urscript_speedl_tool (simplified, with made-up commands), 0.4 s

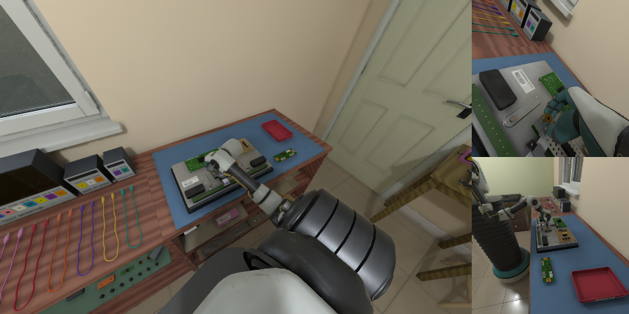R -109 621 497, 0 100 0, -80 0 59, 14, tips 15 32 123, 24 61 125, 6 60 124, -10 42 56, -22 42 51. Base. Head -46 46. Camera 713, 0 72 69, 100 0 0

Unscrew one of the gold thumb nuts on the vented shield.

speedl(in_tool([-0.001, 0.001, 0.000, 0.00, -0.01, -0.01]), a=5)
rq_move(200)
set_thumb([-0.004, -0.054, 0.015])
set_index([0.003, 0.031, 0.006])
set_middle([0.000, 0.028, 0.009])
set_ring([0.000, 0.000, 0.000])
set_little([0.000, 0.000, 0.000])
set_base([0.000, 0.000, 0.000])
set_head([0.00, 0.00])
